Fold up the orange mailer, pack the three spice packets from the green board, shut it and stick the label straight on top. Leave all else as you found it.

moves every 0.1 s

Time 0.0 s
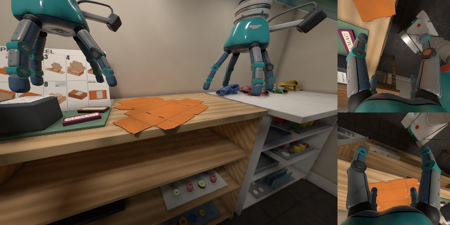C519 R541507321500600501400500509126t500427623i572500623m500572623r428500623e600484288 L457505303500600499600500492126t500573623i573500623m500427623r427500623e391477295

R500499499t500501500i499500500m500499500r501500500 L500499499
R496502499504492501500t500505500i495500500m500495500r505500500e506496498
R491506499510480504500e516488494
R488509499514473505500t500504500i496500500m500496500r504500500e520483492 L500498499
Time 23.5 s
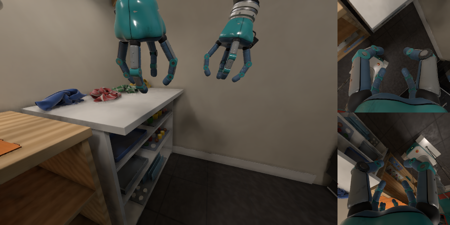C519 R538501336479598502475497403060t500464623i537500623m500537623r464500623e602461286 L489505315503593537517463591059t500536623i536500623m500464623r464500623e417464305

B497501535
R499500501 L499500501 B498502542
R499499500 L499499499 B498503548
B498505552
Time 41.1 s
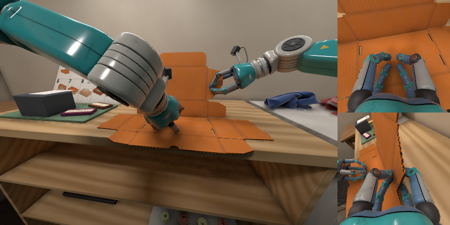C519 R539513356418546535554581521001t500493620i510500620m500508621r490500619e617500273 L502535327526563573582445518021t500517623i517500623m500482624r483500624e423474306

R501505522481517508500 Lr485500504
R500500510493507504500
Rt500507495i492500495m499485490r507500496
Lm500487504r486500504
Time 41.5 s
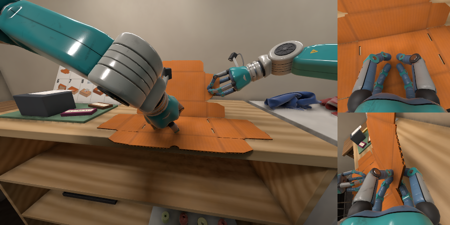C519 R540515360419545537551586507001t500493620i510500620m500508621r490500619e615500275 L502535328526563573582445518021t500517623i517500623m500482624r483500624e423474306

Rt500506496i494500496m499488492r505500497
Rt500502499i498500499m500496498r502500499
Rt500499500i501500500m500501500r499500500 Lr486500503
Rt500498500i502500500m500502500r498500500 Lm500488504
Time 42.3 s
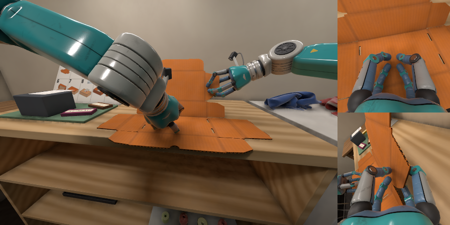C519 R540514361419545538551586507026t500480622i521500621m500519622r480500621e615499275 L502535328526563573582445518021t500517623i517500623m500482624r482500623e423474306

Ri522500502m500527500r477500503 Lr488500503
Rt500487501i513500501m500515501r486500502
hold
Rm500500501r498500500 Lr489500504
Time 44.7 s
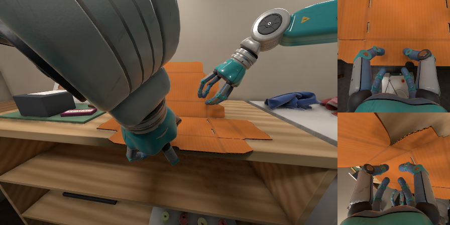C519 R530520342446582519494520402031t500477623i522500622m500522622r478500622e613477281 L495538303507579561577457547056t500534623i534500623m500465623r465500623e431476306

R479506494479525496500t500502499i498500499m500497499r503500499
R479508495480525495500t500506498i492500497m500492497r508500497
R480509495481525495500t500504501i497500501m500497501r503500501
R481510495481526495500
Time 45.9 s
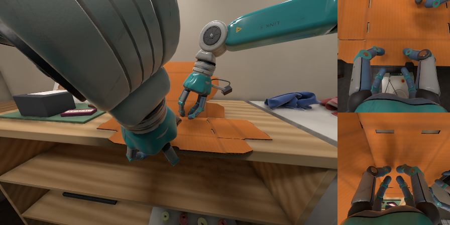C519 R515531338471596503425480437020t500483623i517500623m500517623r483500623e588473292 L495538303507579561577456547056t500534623i534500623m500465623r465500623e431476306

hold
hold
L501499499
hold
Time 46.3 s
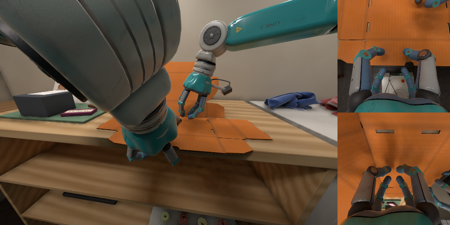C519 R515531338471596503425480437020t500483623i517500623m500517623r483500623e588473292 L495538303507579561577456547056t500534623i534500623m500465623r465500623e432476306

hold
hold
R500506498500501500500 L500503507504501499500
R500514498500502500500 L500508515507502499500
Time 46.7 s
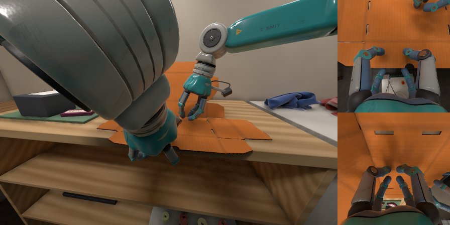C519 R515533337471596504424479438020t500483623i517500623m500517623r483500623e588473292 L495539305508576564577454545056t500534623i534500623m500465623r465500623e431477306

R499515498 L499506511505501500500
R499511499
R499511498 L500499500
R499513498 L500498500501500500500
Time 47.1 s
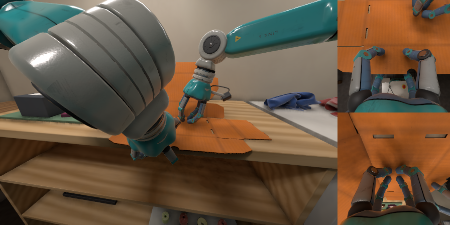C519 R515535338471596505424480438017t500486621i514500622m500517623r483500623e588475293 L495541308508574567577453543056t500534623i534500623m500465623r465500623e431478307

R499513498t500496502 L500490499503500499500
Ri504500502 L500482498505500499500e503488501
R498512497t500494503i505500503 L500477501
Rt500493504 L500476504501500500500
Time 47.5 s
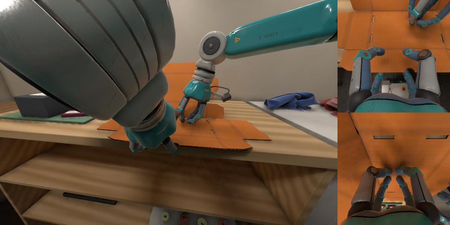C519 R515536338471596505424481438016t500487621i513500621m500517623r483500623e588476293 L495534308509571570577450541057t500534623i534500623m500464624r464500624e432474307

Rt500492505i506500504 L501476509m500502500
Ri507500504 L502475512r502500499
Rt500491505i508500504 L502478517
Rt500490505 L503481521m500504499r503500499
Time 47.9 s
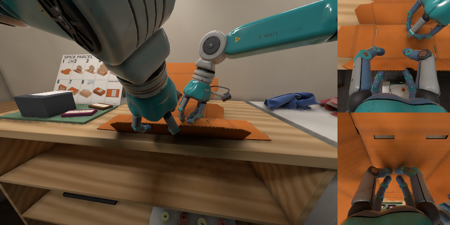C519 R515536339471596505424481438016t500487621i513500622m500517623r483500623e588475293 L495525313509571570577450541058t500534623i534500623m500463624r463500623e429468307

Rt500489505i509500504 L503486524m500505499r504500499
Rt500488505i510500505 L503491526r505500499
Rt500487506i511500505 L503496526m500506498
L503500525m500507498r506500499e495498500
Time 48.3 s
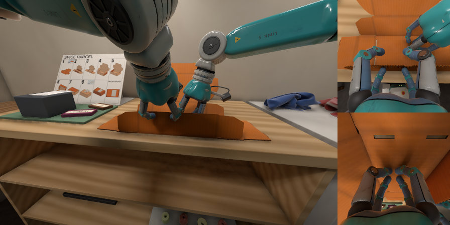C519 R515536339471596506424481438017t500487622i513500622m500517623r483500623e588475293 L497523323509571570577450541056t500534623i534500623m500465623r464500623e426466306

Rt500486506i512500505 L502505522e497499500
Rt500485506i513500505 L501507517e500502500
Rt500485506i514500505 L500505511m500501500e500503500
Rt500484506 L500503503m500497501r504500500e498504501
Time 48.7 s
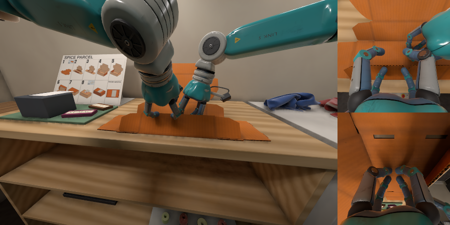C519 R515536339471596506424481438017t500486622i514500622m500517623r483500623e588476293 L498525329509571570577450540052t500534623i534500623m500469622r466500623e425466306

R499510497i515500505 L498498495
R499508497t500483506 L497494487m500497501
Ri515500505 L497493482
R500508498t500483505 L497497478r501500500
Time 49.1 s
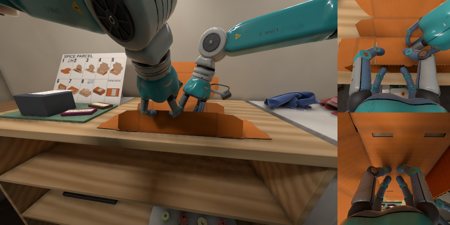C519 R514534338471596505424480438020t500484623i517500623m500517623r483500623e588475293 L497522322509571570577450540055t500534623i534500623m500466623r469500623e425464306

L497501478
Ri513500504 L497504480498500500500r499500501
Rt500485504 L498508485490502499500r498500501
L498511489480503498500
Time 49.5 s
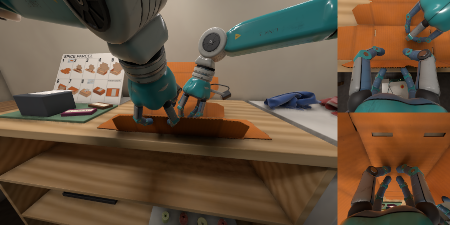C519 R514534338471596505424480438020t500483623i517500624m500517623r483500623e588475293 L496525314511577562577454544055t500534623i534500623m500466623r467500623e425466306

Rt500486504 L498511491476504498500r498500500e477504498
Rt500487504 L498510492477504498500t500496500i496500500m500504500r505500500e481502497
L499506496486502498500t500495500i495500500m500505500e488503498
Rt500488504 L500502499t500495500m500505500r506500500
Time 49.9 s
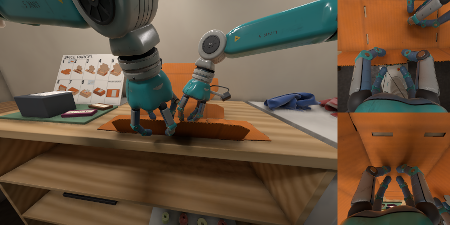C519 R514535338471596505424480438021t500483623i517500624m500517623r483500623e588475293 L495530311516591540578464552048t500530623i531500623m500469623r471500623e418469305

Ri512500503 L500499500499500500500t500495500i495500500m500505500r506500500
Rt500489503 Lt500495500i495500500m500505500r506500500
Lt500495500i495500500m500505500r506500500
Lt500495500i495500500m500505500r506500500
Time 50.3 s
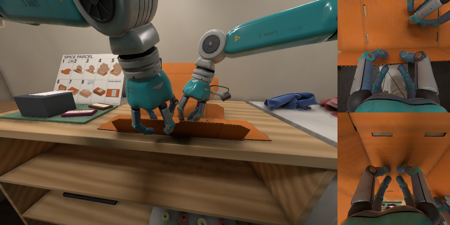C519 R514535338471596505424480438021t500483623i518500623m500517623r483500623e588475293 L495530311515591539578464552036t500524623i525500623m500475623r477500624e417469305

Rt500490504i511500504 Lt500495500i495500500m500505500r506500500
Rt500494502i506500502m500498499r502500499 Lt500495500i495500500m500505500r506500500
Rt500502499i495500498m500493497r507500497 Lt500495500i495500500m500505500r506500499
Rt500507497i489500495m500488494r512500494 Lt500495500i495500500m500505500r506500499
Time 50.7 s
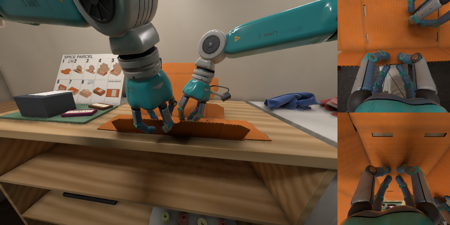C519 R514536338471596505424480438015t500485621i515500622m500513622r487500622e588475292 L495530311515591539578464552024t500518623i520500623m500480623r484500623e417469305

Rt500511496i483500492m500484492r516500492 Lt500495500i495500500m500505500r506500500
Rt500509496i485500492m500486492r514500492 Lt500495500i495500500m500505500r505500500
Rt500492505i508500504m500509504r491500504 L500498499t500495500i495500500m500505500r505500500
Rt500488507m500510505r490500505 Lt500495500i495500500m500505500r504500500
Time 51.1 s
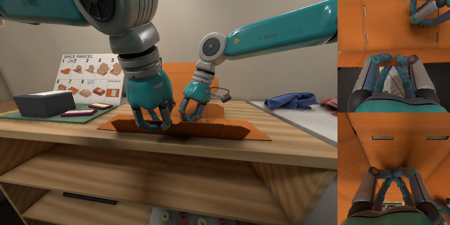C519 R515537338471596504424480438005t500491619i509500619m500510620r490500620e588476292 L495529311515591539578464552013t500512623i514500623m500486623r490500623e417468305

Rt500487507m500509504 Lt500495500i495500500m500506500
Rt500487506i508500504 Lt500499500i494500500m500505500
Rt500486506i509500504 Lt500495497i492500496m500508496r510500495
Rt500485506i510500504 Lt500489493i485500490m500515490r519500488
Rt500484507i511500505 Lt500486491i482500487m500517487r521500485
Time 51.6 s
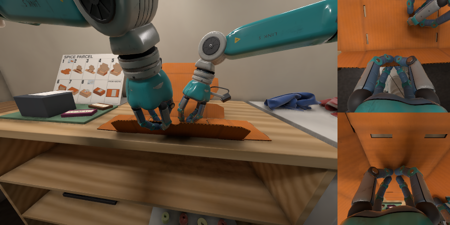C519 R514536338471596504424480438014t500489620i512500621m500516623r484500623e588476292 L495530311515591539578464552004t500509623i509500623m500492622r492500623e417469305

Rt500483507i511500505 Lm500516489r521500486
Rt500482507i512500505 Lt500486491i480500486m500517488r522500484
Rt500482506i512500505
Rt500481506i512500505
Rt500481506i513500505
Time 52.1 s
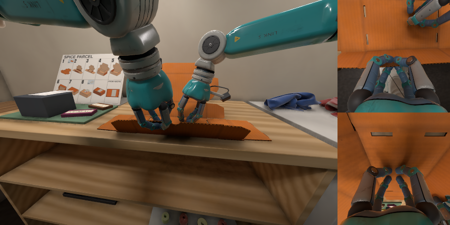C519 R514536338471596504424480438017t500486622i514500622m500516623r484500623e588475292 L495530311515591540578464552002t500508622i509500622m500493621r493500622e418469305

R502505499t500481506
R501495499t500481506i513500504
R501485500499501500500
R501486500i505500501
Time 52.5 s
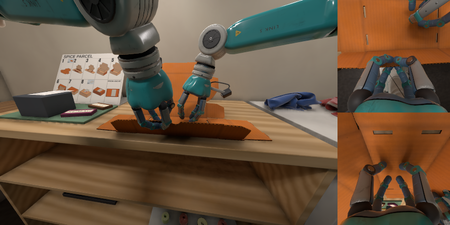C519 R514532338471596504424479439034t500469628i526500626m500516623r484500623e588474292 L495530311515591539578464552002t500508622i509500622m500493621r493500622e418468305

R500491500t500505499i494500498
Rt500514496i491500497
Rt500514496
Lm500516489 B499500500
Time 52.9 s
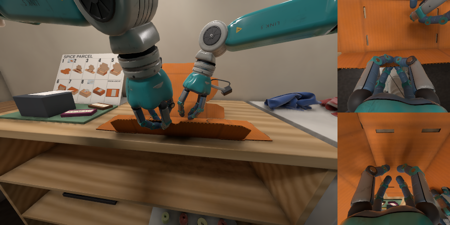C519 R514531338471596504424479439022t500481624i518500624m500516623r484500623e588473292 L495529311515591539578464552002t500508622i509500622m500493621r493500622e417468305

B492500500
Rt500502499 B483500500
B480500496
B487500494
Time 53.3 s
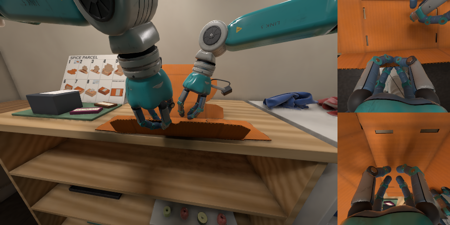C519 R514531338471596504424479439020t500483623i517500623m500516623r484500623e588473294 L495529311515591540578464552002t500508622i509500622m500493621r493500622e418468306

hold
hold
hold
Lm500515490r522501483
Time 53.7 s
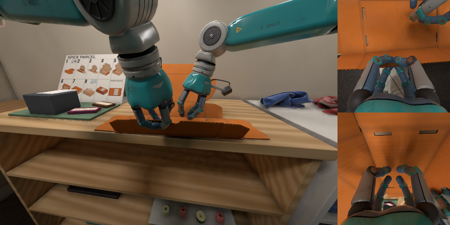C519 R514531338471596504424479439019t500484623i517500623m500516623r484500623e588473292 L495529311515591539578464552002t500508622i509500622m500493621r493500622e417468305

hold
hold
hold
hold
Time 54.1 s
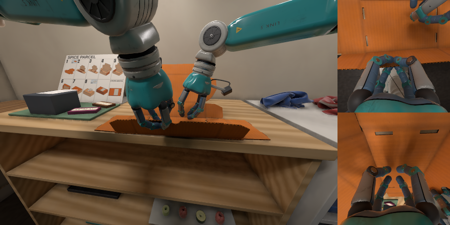C519 R514531338471596504424479439019t500484623i517500623m500516623r484500623e588473292 L495529311515591539578464552002t500508622i509500621m500493621r493500622e417468305

hold
R510490487t500502500i498500500m500499500r502500500 L503498492 B500500500
R520482475t500505500i495500500m500495500r505500500 L507498484
R525478471i495500500r505500500 L510497479
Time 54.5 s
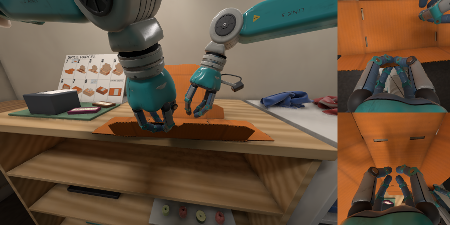C519 R520527331471596504424479439014t500487623i515500624m500514623r486500623e595470290 L497529306515591539577464552002t500508622i508500621m500493621r493500622e420469305

R524480475500498501500t500505500i494500500m500495500r506500500 L510498480t500489493i485501490m500511493r518501488
R529484493503492506500t500501499i498500499m500498499r502500499 L506499488t500496498i495500497m500504498r506500497
R536490512507485513500t500505497i491500495m500492496r509500495 Lt500501500i501500500m500499500r499500500
R544494522511481517500t500502500i497500500m500497500r502500500 Lt500502500i502500500m500498500r498500500
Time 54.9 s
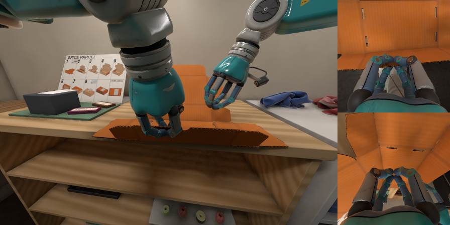C519 R533521331458590506437475426004t500491622i508500621m500509621r492500621e610470283 L499529302515591539577464552005t500510622i510500622m500491622r491500623e424469306

R548497525514479519500t500504498i493500497m500494497r507500497 L499498499499500500500t500500499i500500499m500500499r501500500
R549501526517478519500t500509495i486500492m500486492r514500492 L499491498492500501500t500501500i501500500m500499500r500500499
R547507527519479519500t500500501i501500501m500500501r499500501 L499484498484499503500t500503500i504500500m500497500r497500499
R539515531520481518500t500503499i494500497m500494497r506500497 L501483500484494504500t500515501i515500501m500485501r484500500
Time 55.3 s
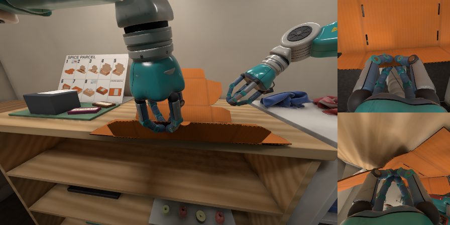C519 R554522343432572509470483406004t500491622i507500622m500508622r493500622e622482273 L499525302512596525577475558011t500513622i513500622m500488621r489500622e423467306

R528522534520483517500t500509495i486500491m500485491r514500491 L503484502487489504500t500526500i524500501m500474501r472500499
R510527532517488513500t500500501i501500501m500500501r498500501 L505485503489486505500t500520500i520500501m500479501r477500500
R494525525511493508500t500499501 L504486505490484505500t500501500i502500501m500497501r496500501
R491515514506497503500m500501501r498500501 L503492509493479502500t500501500i503500500m500497500r497500501
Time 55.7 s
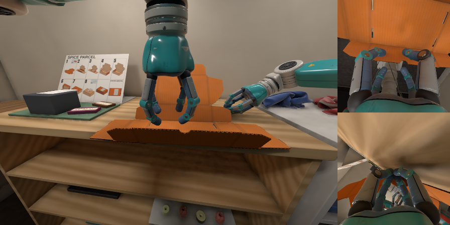C519 R556533356419557510487499401005t500491623i508500623m500509624r491500623e613496278 L500520304501599511563491577047t500531623i530500623m500470623r469500623e428464306

L502496514496473499500t500507500i508500500m500492500r493500501
L502499515498471498500m500490500r491500500
L502499516498470498500
L501499517498470498500
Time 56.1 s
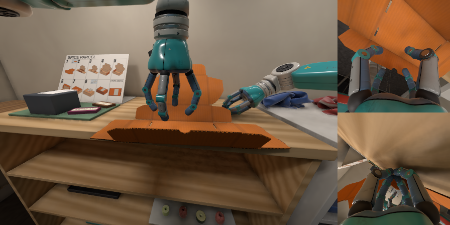C519 R556534356419557511487500401005t500491623i508500623m500509623r491500623e611497279 L501520311500600507523494597064t500539623i538500623m500462623r461500623e429465306

L501499517498470498500
L501499516498471498500i501500500
L501499516498471498500
L502499516498470499500
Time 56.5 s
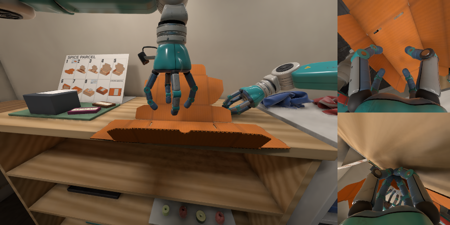C519 R556534356419557511487500401005t500491623i508500623m500509623r491500623e611497279 L502520318500600503478497598065t500540623i539500623m500461623r461500623e430466306

L502499516498470499500
L502498516498471499500
L501498515498473500500
L500499508499483500500
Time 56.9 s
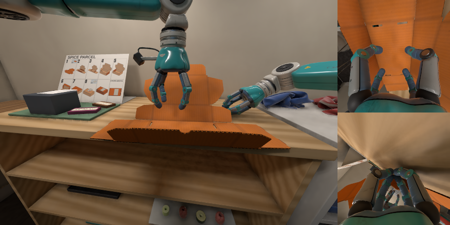C519 R556534356419557511487500401005t500491623i508500623m500509623r491500623e611497279 L502520325499600500441500580065t500540623i539500623m500461623r461500623e433466306

L500499502
hold
L500498499
hold
